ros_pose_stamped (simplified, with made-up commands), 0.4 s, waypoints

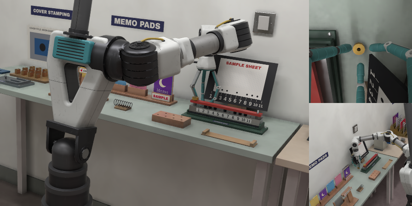R 707 -140 40, -1 -4 -100, 88 -47 1, 39, tips 0 -26 199, 22 13 199, -22 13 199. Base. Camera -949 -852 530, 83 48 -27, 52 -85 7
pose: {position: {x: 0.7071, y: -0.1401, z: 0.0405}, orientation: {x: 0.857, y: 0.515, z: -0.013, w: 0.016}}
gripper: {position: 0.0387}
thumb: {thumb_x: 0.0000, thumb_y: -0.0256, thumb_z: 0.1994}
index: {index_x: 0.0223, index_y: 0.0131, index_z: 0.1994}
middle: {middle_x: -0.0222, middle_y: 0.0131, middle_z: 0.1991}
base: {forward: 0.0000, left: 0.0000, turn_left: 0.000}

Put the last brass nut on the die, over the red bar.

pose: {position: {x: 0.7033, y: -0.1398, z: 0.0164}, orientation: {x: 0.858, y: 0.514, z: -0.012, w: 0.017}}
gripper: {position: 0.0386}
thumb: {thumb_x: 0.0000, thumb_y: -0.0259, thumb_z: 0.1998}
index: {index_x: 0.0219, index_y: 0.0124, index_z: 0.1995}
middle: {middle_x: -0.0224, middle_y: 0.0134, middle_z: 0.1991}
base: {forward: -0.0001, left: -0.0001, turn_left: 0.000}
